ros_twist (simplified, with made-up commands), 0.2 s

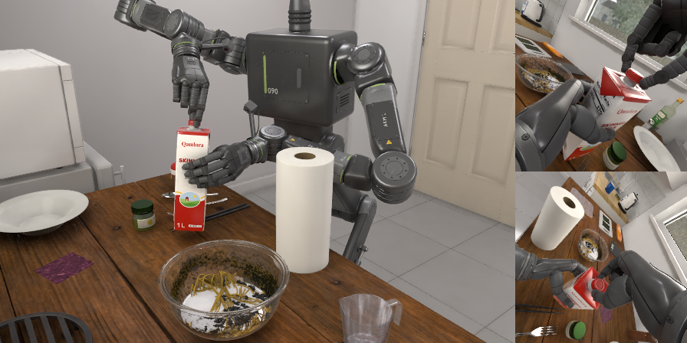R 459 12 273, 18 0 -98, 55 83 10, 11, tips 15 28 124, 16 64 126, 7 45 63, -10 42 56, -22 42 51. L 480 11 171, 66 -71 -25, -75 -63 -21, 61, tips 16 -7 124, 21 -84 126, 4 -83 125, -13 -82 122, -28 -81 109. Camera 1149 698 527, -75 -56 -36, -60 80 -1

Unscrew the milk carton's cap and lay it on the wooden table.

right_twist: {linear: {x: -0.013, y: -0.024, z: 0.105}, angular: {x: 0.01, y: 0.06, z: -0.04}}
right_gripper: {position: 0.000}
right_thumb: {thumb_x: 0.000, thumb_y: 0.000, thumb_z: 0.000}
right_index: {index_x: 0.000, index_y: 0.000, index_z: 0.000}
right_middle: {middle_x: 0.000, middle_y: 0.000, middle_z: 0.000}
right_ring: {ring_x: 0.000, ring_y: 0.000, ring_z: 0.000}
right_little: {little_x: 0.000, little_y: 0.000, little_z: 0.000}
left_twist: {linear: {x: 0.000, y: 0.000, z: 0.000}, angular: {x: 0.00, y: 0.00, z: 0.00}}
left_gripper: {position: 0.047}
left_thumb: {thumb_x: 0.000, thumb_y: 0.000, thumb_z: 0.000}
left_index: {index_x: 0.000, index_y: 0.000, index_z: 0.000}
left_middle: {middle_x: 0.000, middle_y: 0.000, middle_z: 0.000}
left_ring: {ring_x: 0.000, ring_y: 0.000, ring_z: 0.000}
left_little: {little_x: 0.000, little_y: 0.000, little_z: 0.000}
